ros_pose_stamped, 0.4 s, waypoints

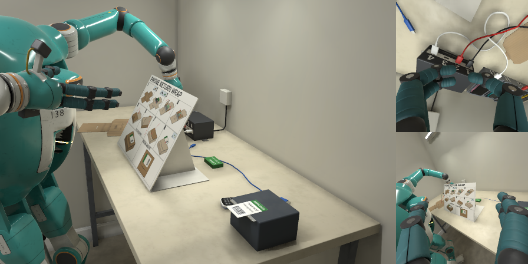R 364 -309 361, 26 96 -9, 92 -28 -27, 126, tips 0 -75 146, 12 74 147, -12 74 147. L 396 440 109, 15 22 -96, -83 55 0, 19, tips 0 19 129, 12 -17 131, -12 -18 131. Base. Camera 681 -941 497, -14 94 -32, 99 15 1
right_pose: {position: {x: 0.3642, y: -0.3086, z: 0.3610}, orientation: {x: -0.644, y: -0.363, z: -0.474, w: 0.479}}
right_gripper: {position: 0.1261}
right_thumb: {thumb_x: 0.0000, thumb_y: -0.0749, thumb_z: 0.1456}
right_index: {index_x: 0.0115, index_y: 0.0736, index_z: 0.1467}
right_middle: {middle_x: -0.0115, middle_y: 0.0736, middle_z: 0.1467}
left_pose: {position: {x: 0.3964, y: 0.4396, z: 0.1091}, orientation: {x: -0.469, y: 0.873, z: 0.063, w: 0.120}}
left_gripper: {position: 0.0191}
left_thumb: {thumb_x: 0.0000, thumb_y: 0.0187, thumb_z: 0.1290}
left_index: {index_x: 0.0115, index_y: -0.0175, index_z: 0.1309}
left_middle: {middle_x: -0.0115, middle_y: -0.0175, middle_z: 0.1305}
base: {forward: 0.0000, left: 0.0000, turn_left: 0.000}

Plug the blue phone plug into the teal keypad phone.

right_pose: {position: {x: 0.3641, y: -0.3088, z: 0.3605}, orientation: {x: -0.644, y: -0.363, z: -0.474, w: 0.479}}
left_pose: {position: {x: 0.4705, y: 0.3125, z: 0.0449}, orientation: {x: -0.660, y: 0.748, z: 0.049, w: 0.052}}
left_gripper: {position: 0.0193}
left_thumb: {thumb_x: 0.0000, thumb_y: 0.0189, thumb_z: 0.1291}
left_index: {index_x: 0.0115, index_y: -0.0176, index_z: 0.1309}
left_middle: {middle_x: -0.0115, middle_y: -0.0176, middle_z: 0.1304}
